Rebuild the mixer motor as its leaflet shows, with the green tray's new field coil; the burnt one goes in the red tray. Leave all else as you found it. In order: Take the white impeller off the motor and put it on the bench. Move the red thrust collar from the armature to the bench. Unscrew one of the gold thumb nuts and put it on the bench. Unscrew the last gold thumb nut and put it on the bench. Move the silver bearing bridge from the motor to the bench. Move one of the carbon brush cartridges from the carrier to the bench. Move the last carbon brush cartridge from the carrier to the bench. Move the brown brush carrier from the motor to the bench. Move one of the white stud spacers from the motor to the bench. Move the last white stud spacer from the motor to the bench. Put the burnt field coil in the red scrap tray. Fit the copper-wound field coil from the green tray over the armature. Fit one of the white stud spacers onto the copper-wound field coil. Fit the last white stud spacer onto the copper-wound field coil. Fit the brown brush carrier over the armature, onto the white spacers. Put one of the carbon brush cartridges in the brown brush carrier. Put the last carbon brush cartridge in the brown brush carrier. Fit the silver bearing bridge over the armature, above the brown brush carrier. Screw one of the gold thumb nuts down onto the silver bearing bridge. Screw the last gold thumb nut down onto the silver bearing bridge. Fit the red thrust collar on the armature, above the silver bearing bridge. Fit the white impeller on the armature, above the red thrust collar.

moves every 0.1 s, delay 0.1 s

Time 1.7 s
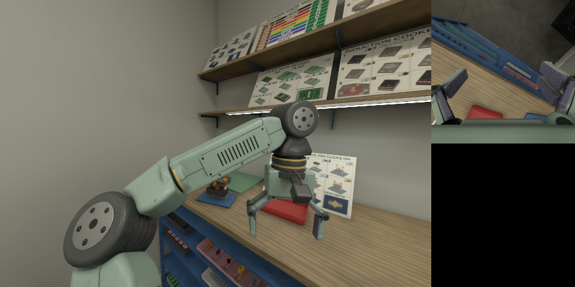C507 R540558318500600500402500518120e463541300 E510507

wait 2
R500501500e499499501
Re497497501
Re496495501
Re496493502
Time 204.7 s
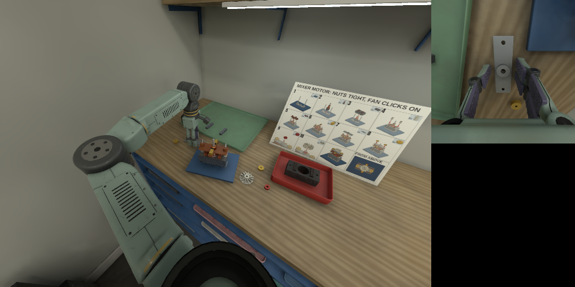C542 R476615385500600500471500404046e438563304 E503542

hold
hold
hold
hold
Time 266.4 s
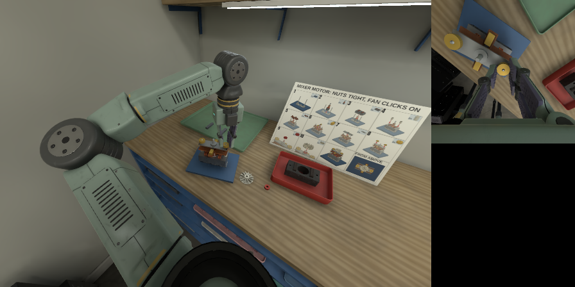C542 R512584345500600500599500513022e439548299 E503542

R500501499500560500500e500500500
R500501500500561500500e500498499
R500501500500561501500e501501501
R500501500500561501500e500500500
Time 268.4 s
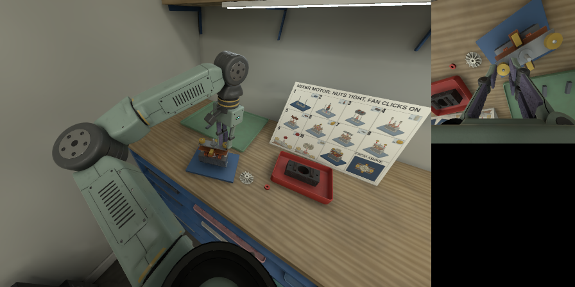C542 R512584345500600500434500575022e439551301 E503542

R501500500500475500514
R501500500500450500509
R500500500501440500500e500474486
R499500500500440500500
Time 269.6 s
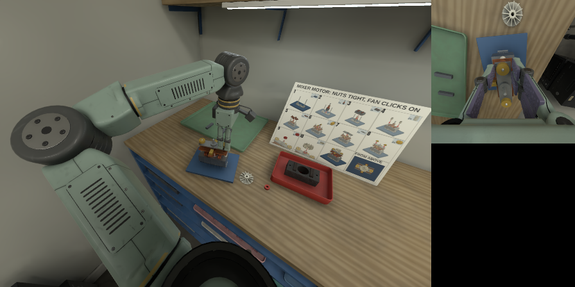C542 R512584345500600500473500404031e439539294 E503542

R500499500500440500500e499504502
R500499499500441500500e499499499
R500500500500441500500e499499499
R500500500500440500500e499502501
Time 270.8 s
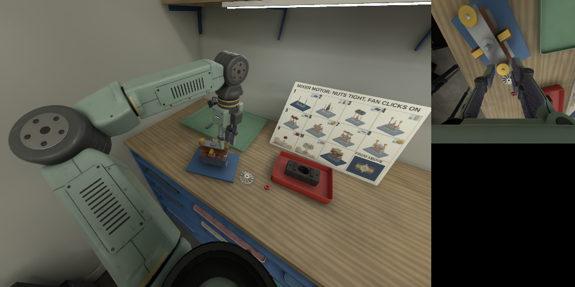C542 R512584345500600500566500575031e439538293 E503542

R500500500500439500500e501495498
R500500500500444500500
R500499500500465500500
R500500500500487500500
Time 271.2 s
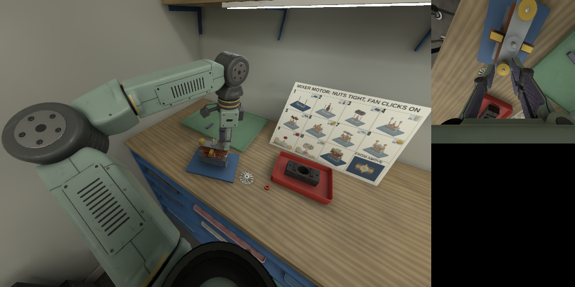C542 R512584345500600500485500599031e440535292 E503542

hold
R500500500
hold
hold
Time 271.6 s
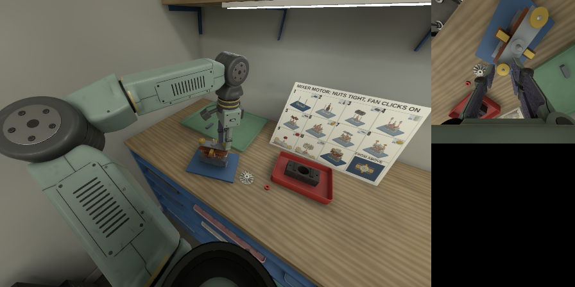C542 R512584345500600500474500596031e440534291 E503542

R500500500500502500482
R500500500500507500500
R500500500500525500500e497515508
R500500500500545500500
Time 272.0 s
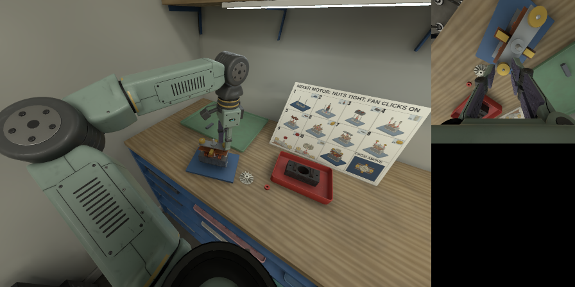C542 R512584345500600500478500598028e440534291 E503542

R500501500500556500500
R500501500500560500500
R500501500500561500500
R500501500500560500500e500513507
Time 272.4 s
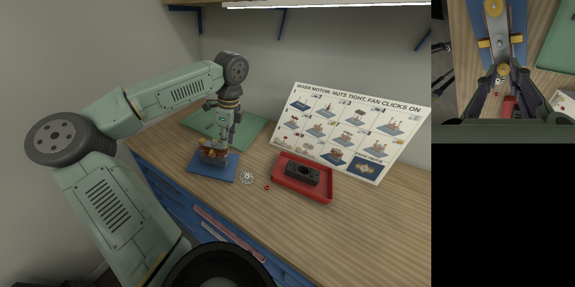C542 R512584345500600500552500586022e439544297 E503542

R500501500500561500500e500500500
R500501500500560500500e500500500
R500501500500560500500e501499500
R500501500500560501500e501500501
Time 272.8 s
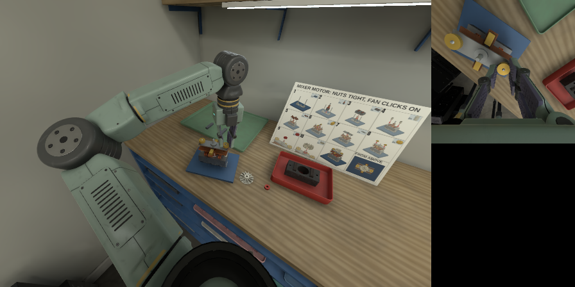C542 R512584345500600500599500513022e438547298 E503542

R501501500500559501500e500501501
R500501500500560500500e501499500
R500501500500561500500e500502501
R500501500500561501500e500499500
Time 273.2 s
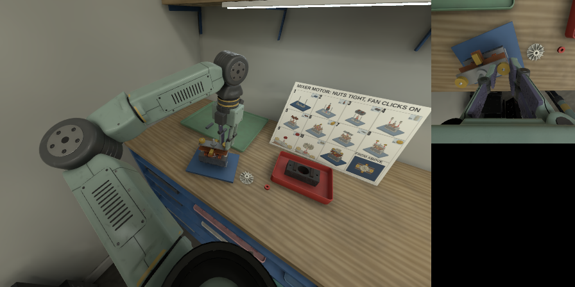C542 R512584345500600500573500431022e439547298 E503542

R501501500500559501500e501501502
R500501499500560500500e500500500
R500501499500560500500e500499499
R500501499500560500500e501501501
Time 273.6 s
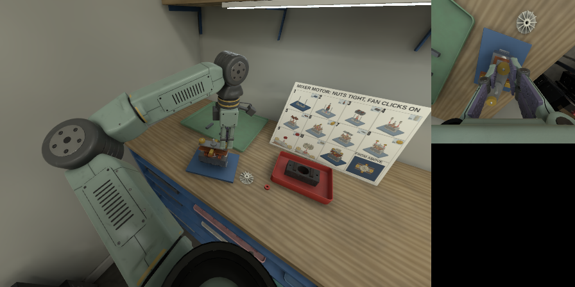C542 R512584345500600500491500400022e439548299 E503542

R500501499500561501500e501499500
R500501499500561501500e501502502
R500501499500561500500e500500500
R500501500499559500500e500500500
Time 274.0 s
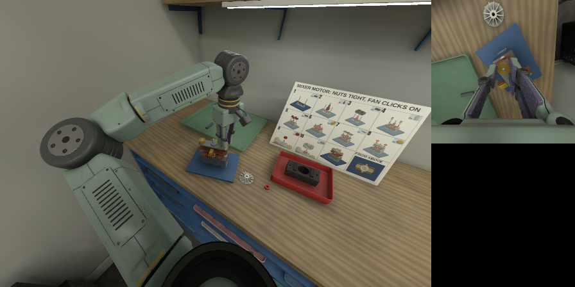C542 R512584345500600501416500445022e439548299 E503542

R500501500499560501500e500500501
R500501500500561501500e500499500
R500501500500561500500e500502501
R500501500500555500500
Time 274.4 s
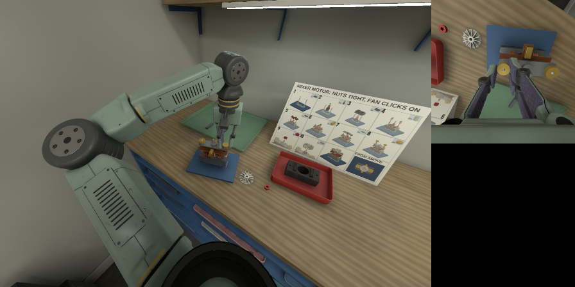C542 R512584345500600500405500531022e439548299 E503542

R500501500500536501500
R500501500500514500500
hold
hold
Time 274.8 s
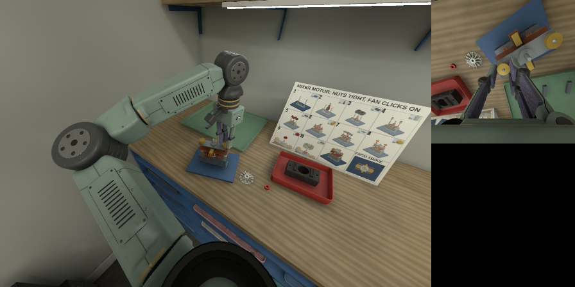C542 R512584345500600500434500575022e439551301 E503542

R500501500500476500515
R500501500500453500509e500479489
R500501500500445500500
R500499500500444500500
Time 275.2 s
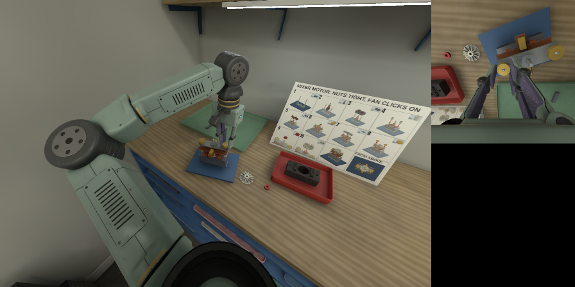C542 R512584345500600500413500550026e439547298 E503542

R500499501500443500500
R499499501500443500500e501490494
R500500500500444500500e498501499
R500500500501444500500e499500499
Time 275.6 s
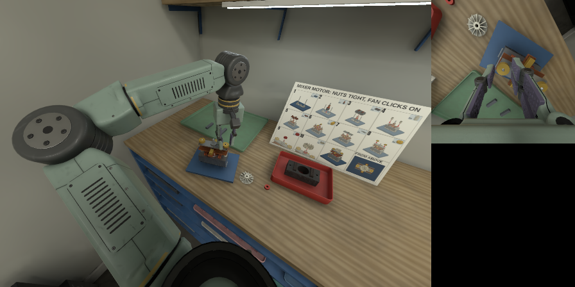C542 R512584345500600499405499470031e440539294 E503542

R500500500501444500500e499501500
R500500500500444500500e500497498
R500500500500445499500e500498499
R500500500500444500500e499503501
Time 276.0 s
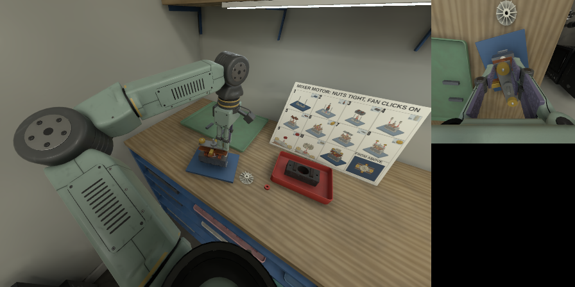C542 R512584345500600500458500409031e439539294 E503542

R500500500500445500500e500501500
R500500501500445500500e500498499
R499499500500444500500e500499499
R500500500500445500500e499503501
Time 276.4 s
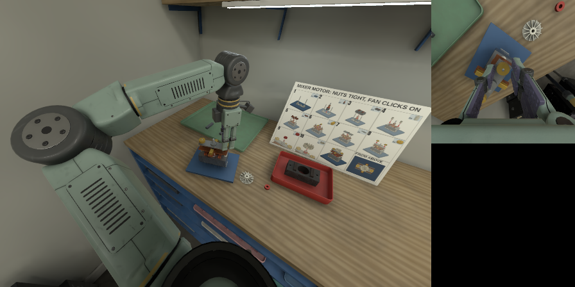C542 R512584345500600500539500408031e439539294 E503542

R500500500500443500500e500498498
R500500500500445500500e500498499
R500500500500445500500e499504502
R500500500500448500500e499500499
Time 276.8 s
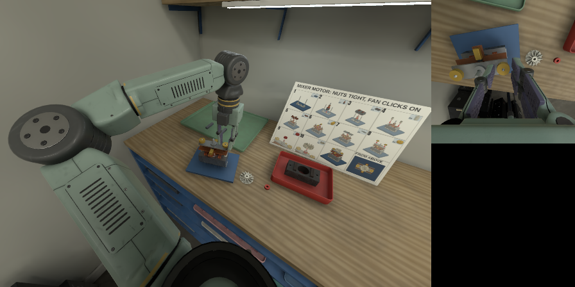C542 R512584345500600500594500466031e439538294 E503542

R500500500500467500500
hold
R500500500500498500500
hold
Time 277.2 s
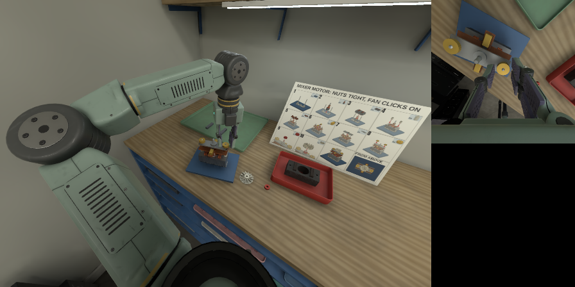C542 R512584345500600500599500516031e440538293 E503542

hold
R500500500500501500482
hold
hold
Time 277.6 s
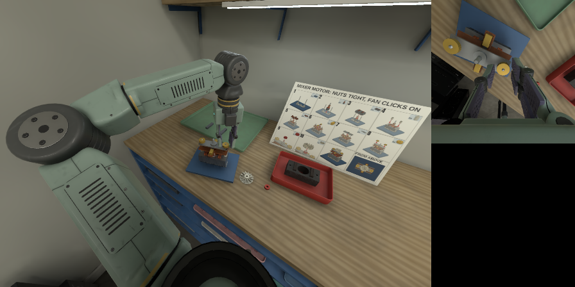C542 R512584345500600500599500516031e440538293 E503542

hold
hold
hold
hold
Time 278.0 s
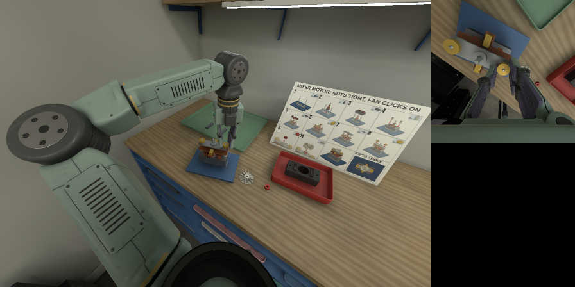C542 R512584345500600500599500515023e440538293 E503542

hold
R500500500500503500500
R500500500500522500500
R500500500500543500500
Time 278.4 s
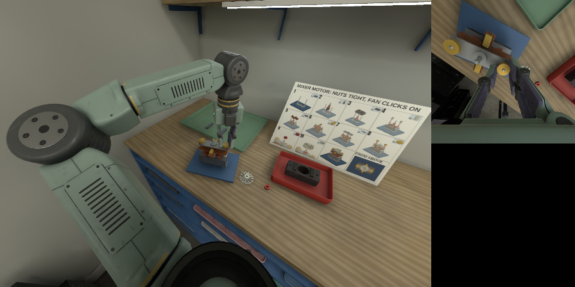C542 R512584345500600500599500514022e440538293 E503542

R501500500500553500500
R501500500500554500500
R500500500500554500500e499511506
R500500499500556500500e499505502
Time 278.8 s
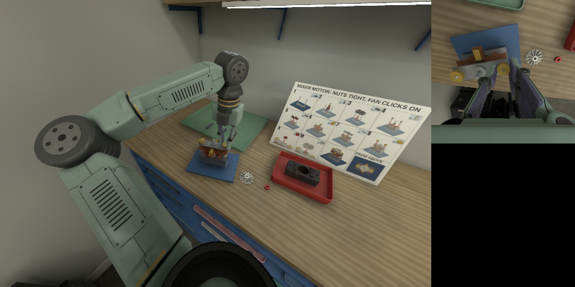C542 R512584345500600500584500446022e439546298 E503542

R500500499500554500500e500499499
R500500499500555500500e500501500
R500500499500555500500e500500500
R500500499500555500500e500496498
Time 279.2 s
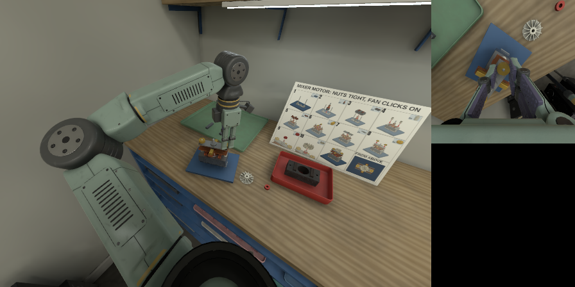C542 R512584345500600500518500402022e439548299 E503542

R500500499500555500500e501499500
R500500499500555500500e501499500
R500500499500554500500e500502501
R500500499500555501500e500497499
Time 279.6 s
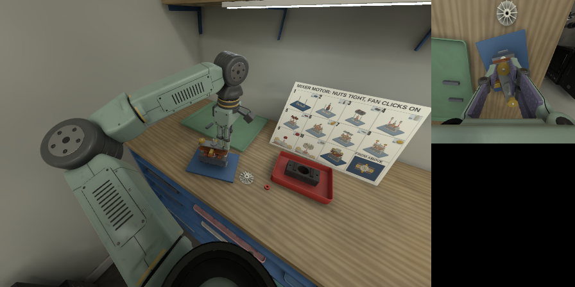C542 R512584345500600500441500420022e439547298 E503542

R500500499500555501500e501500501
R500500500500554500500e501499500
R500500500499555500500e501500501
R500500500500554501500e500499500
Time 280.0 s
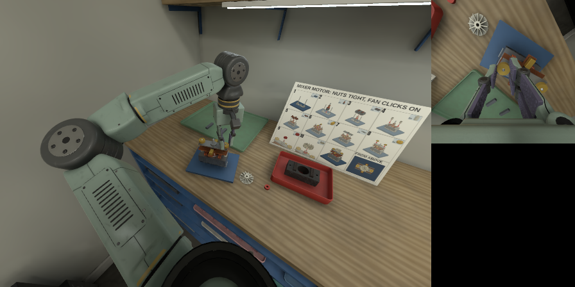C542 R512584345500600500401500488022e439547298 E503542

R500500500500556500500e500506503
R500500500500553500500
R500500500500533500500
R501500500500513500500
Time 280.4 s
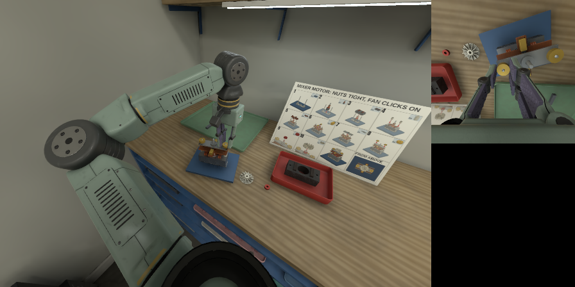C542 R512584345500600500421500562023e439550300 E503542

hold
hold
R501500500500501500515
R501500500500501500511
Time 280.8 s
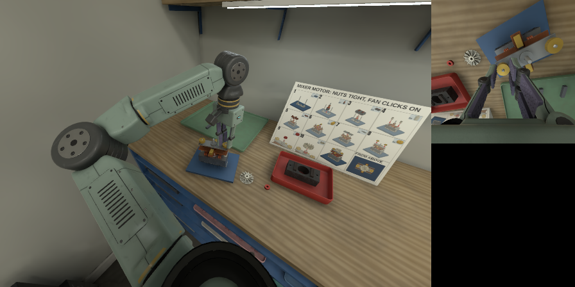C542 R512584345500600500428500570022e439551300 E503542

hold
hold
hold
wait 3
R500496500
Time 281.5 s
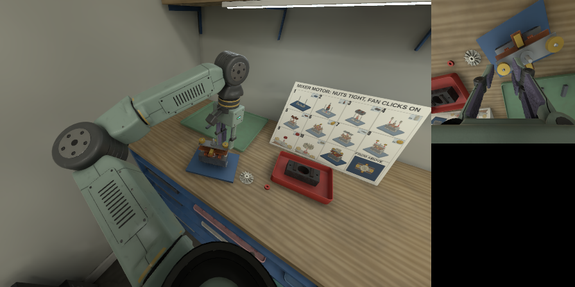C542 R512584345500600500429500570033e439551301 E503542

R500490500
R504487497500499500500
R512488492500497500500
R523494485500495500500
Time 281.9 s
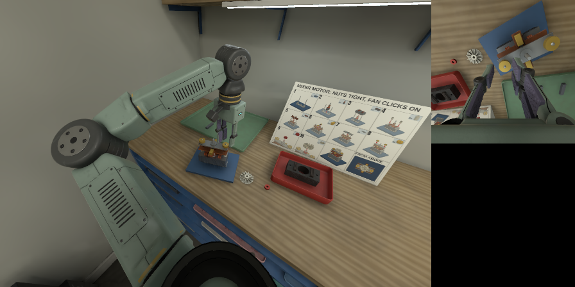C542 R513580344500600500428500569033e440549301 E503542

R534503478500494500500
R540512474500493500500
R540518474500493500500e516491511
R539523474500494499500e518493512
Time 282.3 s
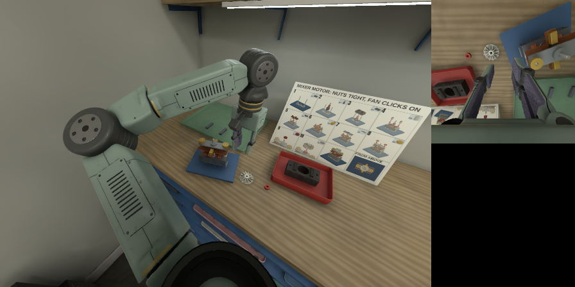C542 R528582335499600500422499562033e445545304 E503542

R537526475500495499500
R535529477500495499500
R533533479500495499500
R525533483499496499500
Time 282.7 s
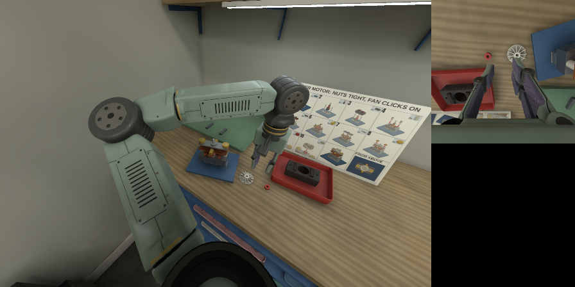C542 R544594324499600500417499556033e454543310 E503542

R518532488499496499500
R511527493500497499500e509518513
R506520496e505523512
R503515498500499500500e502517508
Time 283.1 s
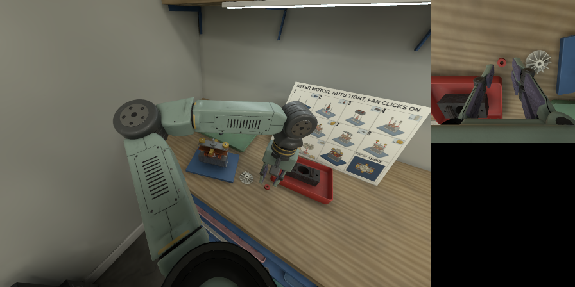C542 R551607320500600500414500552033e460547316 E503542

R501509499
R500504500
hold
hold
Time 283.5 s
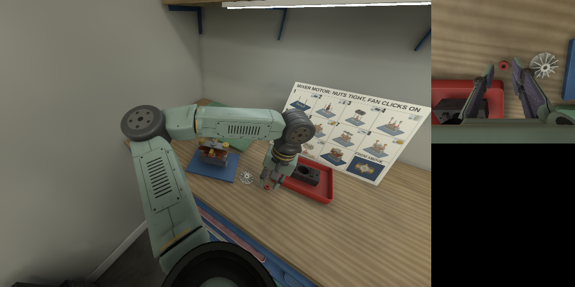C542 R551610319500600500414500551033e461551319 E503542

R500500500
hold
R500504500
R500510500
R500513500
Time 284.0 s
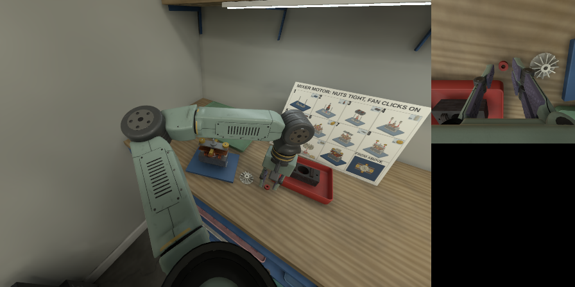C542 R551612320500600500414500551033e461552319 E503542

R500510500
R500505500
hold
hold
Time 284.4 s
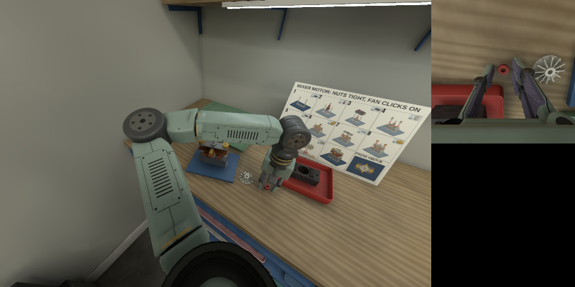C542 R551615319500600500414500551033e461553319 E503542

R500500500500500500476
hold
hold
hold
hold
